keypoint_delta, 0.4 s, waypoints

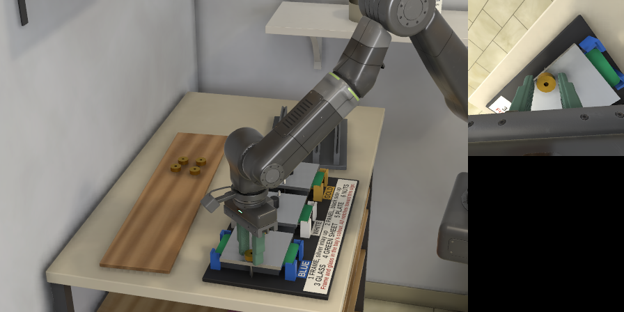R 14 881 1260, 1 100 0, -59 0 81, 34. Base. Camera 948, -1 47 88, 100 2 0

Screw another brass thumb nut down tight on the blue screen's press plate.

R500500500521500531479500468 B500500500
